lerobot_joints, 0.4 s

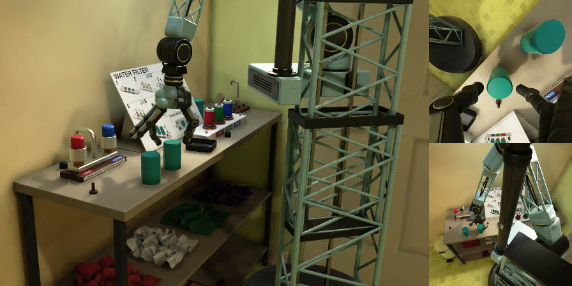R joints -74 38 19 126 -36 19 32, 61 517 950, 0 3 -100, -1 100 3, 68, tips 0 -47 176, 30 124 158, 0 44 178, -30 123 158. Torso joints 637. Camera -1373 762 1400, 92 -25 -30, -25 -97 3
{"j1.pos": -73.8, "j2.pos": 37.8, "j3.pos": 18.6, "j4.pos": 126.4, "j5.pos": -35.8, "j6.pos": 19.0, "j7.pos": 31.9, "grip.pos": 44, "thumb_x.pos": 0.0, "thumb_y.pos": -47.3, "thumb_z.pos": 176.1, "index_x.pos": 30.3, "index_y.pos": 123.8, "index_z.pos": 157.8, "middle_x.pos": 0.0, "middle_y.pos": 43.5, "middle_z.pos": 177.9, "ring_x.pos": -30.3, "ring_y.pos": 123.2, "ring_z.pos": 158.4, "t1.pos": 637.0}

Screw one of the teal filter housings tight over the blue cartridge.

{"j1.pos": -74.7, "j2.pos": 38.6, "j3.pos": 17.5, "j4.pos": 126.4, "j5.pos": -36.4, "j6.pos": 18.0, "j7.pos": 32.6, "grip.pos": 35, "thumb_x.pos": 0.0, "thumb_y.pos": -39.7, "thumb_z.pos": 176.1, "index_x.pos": 30.3, "index_y.pos": 125.3, "index_z.pos": 157.1, "middle_x.pos": 0.0, "middle_y.pos": 35.8, "middle_z.pos": 177.9, "ring_x.pos": -30.3, "ring_y.pos": 125.5, "ring_z.pos": 156.8, "t1.pos": 637.0}
